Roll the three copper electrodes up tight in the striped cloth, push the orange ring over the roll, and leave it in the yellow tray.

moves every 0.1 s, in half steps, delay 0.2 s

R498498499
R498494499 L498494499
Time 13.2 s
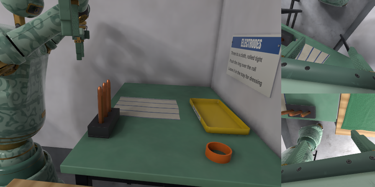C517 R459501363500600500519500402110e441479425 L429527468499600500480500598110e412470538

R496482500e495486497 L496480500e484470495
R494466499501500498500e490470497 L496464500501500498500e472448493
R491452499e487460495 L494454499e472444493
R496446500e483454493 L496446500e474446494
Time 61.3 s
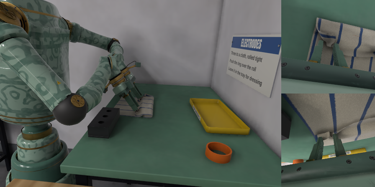C517 R497575435556582494512500599026e451551371 L500576477556582493488500401026e456516551

R453472505505500535500e514488515 L457470507505500535500
R444478509505498542500e546448492 L447478504505500542500
R440484507503498546500e561424478 L442484504505500547500
R440488504504500549500e555424477 L441490505505500547500
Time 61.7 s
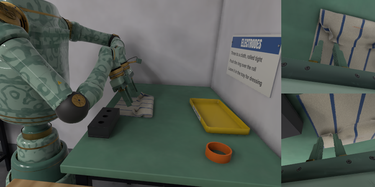C517 R488570436535594497512499599026e455547373 L491570479535594496488500401026e458508551

R437498505504502549500e540442479 L439500506505500547500
R440506507504500544500e519470488 L440508507506500545500
R463506504503500530500e506490494 L463506504503500530500
hold
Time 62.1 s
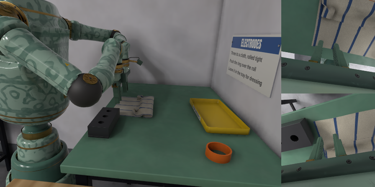C517 R474570437501600500512500599026e463535369 L478570480501600500488500401026e460503549

L496500500
hold
R497504501 L497504501
R491520499 L493520500
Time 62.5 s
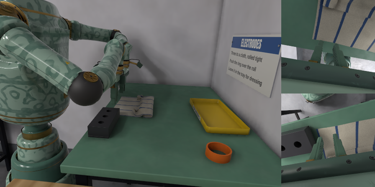C517 R473570438496600500512500599026e463535369 L476570480496600500488500401026e460503549

R486538501 L487538502
R486540501 L486540501
R487532502 L487532502
R493520500 L493520500
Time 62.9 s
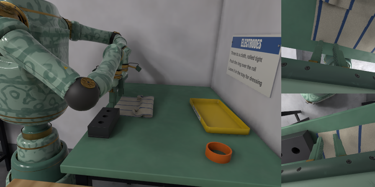C517 R471577438496600500512500599026e459540369 L474577481496600500488500401026e459508549

R497512501 L497512501
R500510500 L500510500
R500508500 L500508500
hold
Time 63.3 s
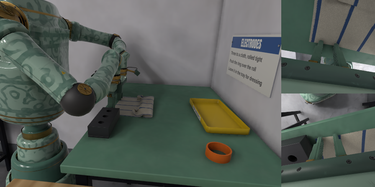C517 R470581438496600500512500599026e457543369 L473580481496600500488500401026e459510549

hold
R499504502500500500495 L498508499500500500495
R499504502500500500490 L499506497500500500490
R500504504 L499506497
R500504504502500501494 L499506497502500501494
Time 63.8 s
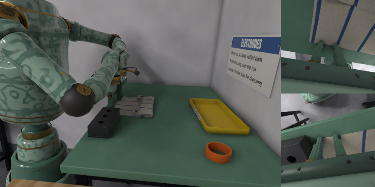C517 R470581438497600500512500599016e457543370 L473580480497600500488499401017e459510549

R501504503 L499506497
R501504503500500500497 L499506497499500502497
L498506496
R501504503499500502495 L499506497502500501495
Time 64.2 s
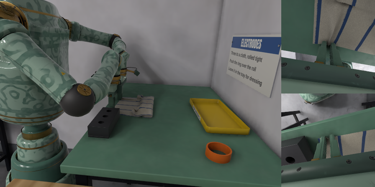C517 R470581439496600501512500599011e457543370 L473580480497600500488500401010e459510548

R500504504 L499504497
L499504497
R499500502 L499502497
R502494501e499502502 L501496498
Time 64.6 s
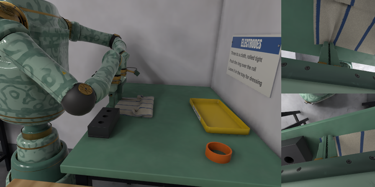C517 R470581440496600500512500599002e458543371 L473580479497600501488500401002e460510547

R513474498501500498500 L513474498498500499500
R526452494500500496500 L527452497499500497500
R549442491499500490500 L549442496499500490500
R570444492498500483500 L568444491498500483500
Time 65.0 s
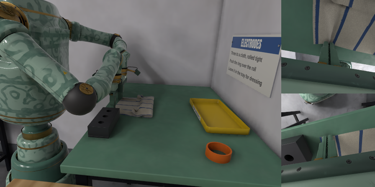C517 R472577439497600501512500599002e461539371 L475576479497600500488500401002e461507547

R581454492497500477500 L580454489497500477500
R585468489496500475500e515472502 L587466490496500475500
R590486488497500473500e504496505 L591484491497500473500
R594500490499500474500e492520514 L590500488497500473500
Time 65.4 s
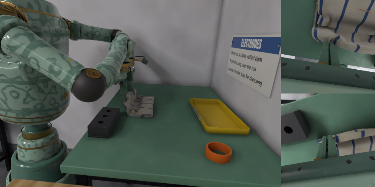C517 R488566438511599499512500599002e466531371 L491566477511599498488500401002e463502545

R581514492498500483500e487528518 L579514491498500483500
R565522492 L564522493
R555528493500500496500 L554528494
R551530492 L550530494499500497500
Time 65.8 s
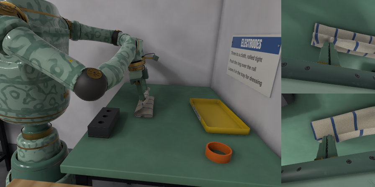C517 R507567435524597497512500599002e465534375 L510566475524597497488500401002e465506540

R544528496 L542526495
R534522497 L533522496
R517512498 L520512498
L505504499
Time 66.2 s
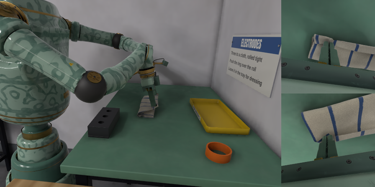C517 R518573434525597497512500599002e464536378 L520572473525597497488500401002e467510534

R498500499
hold
hold
hold
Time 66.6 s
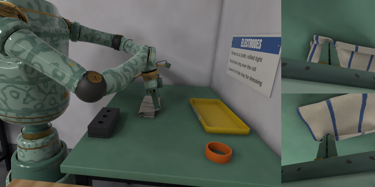C517 R519574434525597497512500599002e464536378 L522573473526597497488500401002e467510533

R498500496500500500511 L498500503500500500511
R497502494500500500524 L498502508500500500524
R498502492 L499502509
R500502493500500500505 L502504508500500500505
R509510492 L513510505
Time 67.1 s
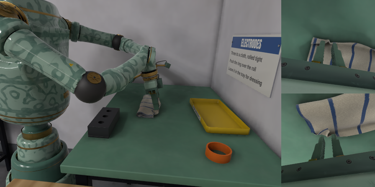C517 R519574433525597497512500599026e464536377 L522574474526597497488500401026e467510534

R519514490 L524512502
R526500492 L528496500
R529480494501500498506 L526474499500498500506
R524456491499502497500 L514454499500494500500
